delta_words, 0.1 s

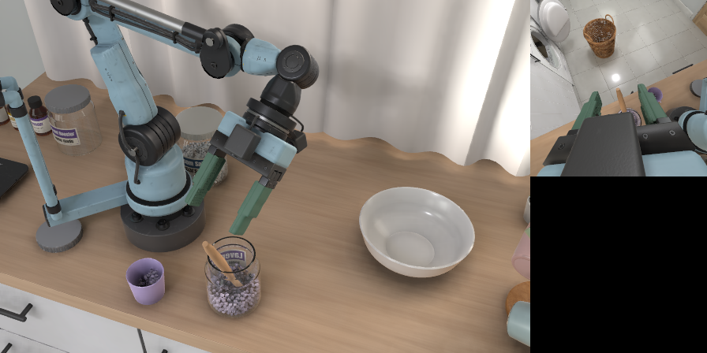R -64 509 509, -49 70 -52, -80 -12 59, 65. Camera 769, 0 66 75, 100 0 0

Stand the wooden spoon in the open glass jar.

R right 6 up 48 away 2 tipaway 0 open 29
